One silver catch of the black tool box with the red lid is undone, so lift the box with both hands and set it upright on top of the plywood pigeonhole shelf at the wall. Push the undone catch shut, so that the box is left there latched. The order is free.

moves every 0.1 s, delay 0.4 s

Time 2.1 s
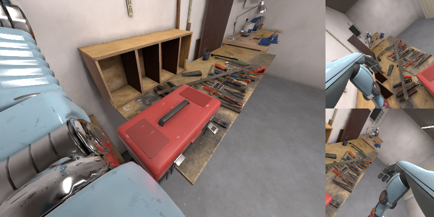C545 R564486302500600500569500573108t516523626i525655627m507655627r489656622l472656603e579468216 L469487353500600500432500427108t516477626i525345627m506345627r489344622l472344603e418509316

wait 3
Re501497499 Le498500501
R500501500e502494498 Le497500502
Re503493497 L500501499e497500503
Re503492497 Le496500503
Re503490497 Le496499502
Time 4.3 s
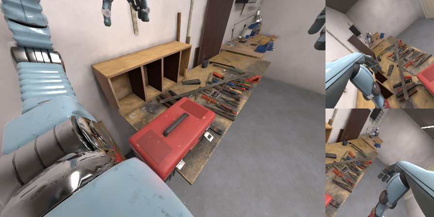C545 R569512306500600500569500573108t516523626i525655627m507655627r489656622l472656603e588473217 L473513358500600500432500427108t516477626i525345627m506345627r489344622l472344603e417534323

Re502484502 Le499499498
Re502484503 Le499499497
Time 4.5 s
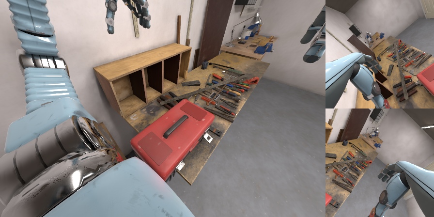C545 R569517307500600500569500573108t516523626i525655627m507655627r489656622l472656603e589474218 L474518358500600500432500427108t516477626i525345627m506345627r489344622l472344603e417539324

Re503484503 Le499499497
Re502486503 Le500499497
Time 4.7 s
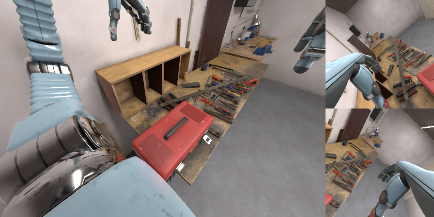C545 R569522307500600500569500573108t516523626i525655627m507655627r489656622l472656603e590475218 L474522359500600500432500427108t516477626i525345627m506345627r489344622l472344603e417543324

Re502489503 L500499499e500499497
R500499500e502491503 Le500498498
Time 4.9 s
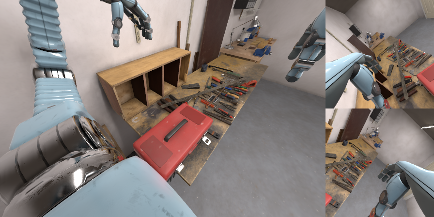C545 R570526307500600500569500573108t516523626i525655627m507655627r489656622l472656603e591476219 L475527359500600500432500427108t516477626i525345627m506345627r489344622l472344603e417547324

Re501493502 Le500498498
Re501494502 L500499500e500499498
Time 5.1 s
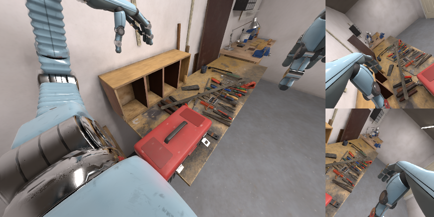C545 R570530308500600500569500573108t516523626i525655627m507655627r489656622l472656603e592477220 L475531359500600500432500427108t516477626i525345627m506345627r489344622l472344603e418552323

R500499499
hold
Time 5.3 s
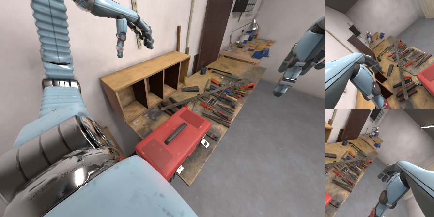C545 R570534308500600500569500573108t516523626i525655627m507655627r489656622l472656603e592478221 L475534359500600500432500427108t516477626i525345627m506345627r489344622l472344603e418555323

hold
hold
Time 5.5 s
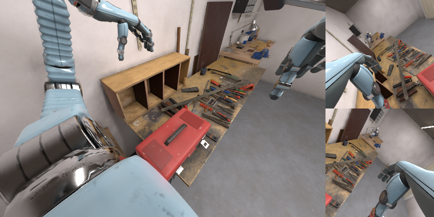C545 R570535308500600500569500573108t516523626i525655627m507655627r489656622l472656603e593479222 L475536360500600500432500427108t516477626i525345627m506345627r489344622l472344603e418557322

Lt510497501i501489495m500492499r499492497l497495495
Lt510492502i501487493m499487495r497487494l495497497
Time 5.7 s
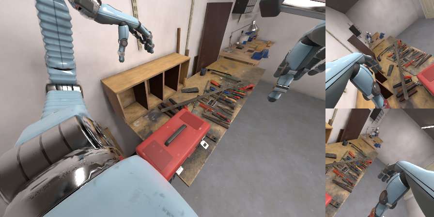C545 R570536308500600500569500573108t516523626i525655627m507655627r489656622l472656603e593480222 L475537360500600500431500427108t516477626i525345627m506345627r489344622l472344603e418557322

Lt510491502i501487493m499487495r497487494l493497498
Lt510492501i501488492m499489496r498491495l494497497
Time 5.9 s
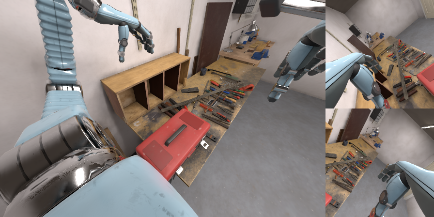C545 R570536308500600500569500573108t516523626i525655627m507655627r489656622l472656603e593480222 L475537360500600500432500427108t516477626i525345627m506345627r489344622l472344603e418557322

Lt510492501i501489493r499494497l497497497
Lt510492500i500491494m500495499r500495498l498496497
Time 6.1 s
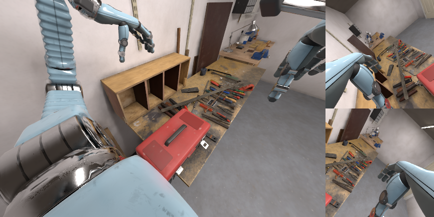C545 R570536308500600500569500573108t516523626i525655627m507655627r489656622l472656603e593480222 L475537360500600500432500427108t524474627i526336623m506338626r487337620l470343602e418557322

Lt510493499i500494496m500495499r500496499
Lt509496498i500495497m500495499r500496499l499497496
